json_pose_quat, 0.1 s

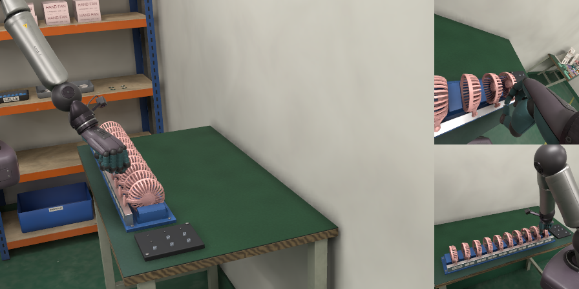R 355 -167 885, 0 2 -100, 41 -91 -2, 0, tips 18 36 107, 19 53 108, 7 44 66, -10 42 59, -21 40 55. Base. Camera -249 -1376 1408, 58 74 -32, 77 -63 -5
{"arm": {"position": [0.355, -0.167, 0.885], "rotation": [0.010, -0.978, -0.208, -0.002], "gripper": 0.000, "thumb": [0.018, 0.036, 0.107], "index": [0.019, 0.053, 0.108], "middle": [0.007, 0.044, 0.066], "ring": [-0.010, 0.042, 0.059], "little": [-0.021, 0.040, 0.055]}, "base": [0.000, 0.000, 0.000]}

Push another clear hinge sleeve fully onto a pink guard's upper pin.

{"arm": {"position": [0.378, -0.102, 0.888], "rotation": [0.012, -0.978, -0.209, -0.002], "thumb": [0.018, 0.039, 0.105], "index": [0.020, 0.050, 0.106], "ring": [-0.010, 0.041, 0.060], "little": [-0.020, 0.040, 0.055]}}
